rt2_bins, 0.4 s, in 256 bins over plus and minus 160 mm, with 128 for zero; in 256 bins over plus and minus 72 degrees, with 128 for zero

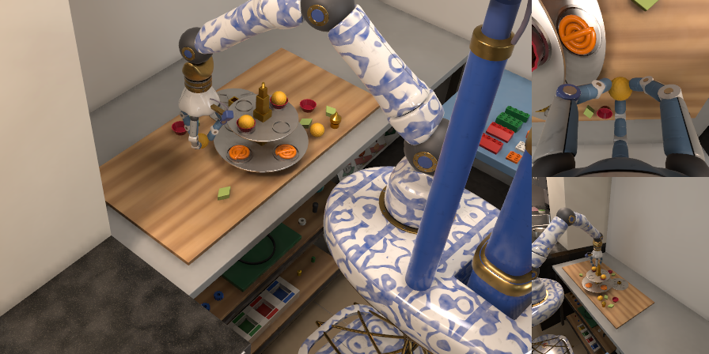R 545 182 94, -1 1 -100, 44 90 0, 28, tips 0 -22 146, 20 11 146, -19 11 146. Base. Camera -419 944 1188, 50 -51 -71, -69 -72 4

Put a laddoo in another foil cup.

0 198 108 119 128 128 122 231 128 128 128 128 128 128 128 128 128 128 128 128
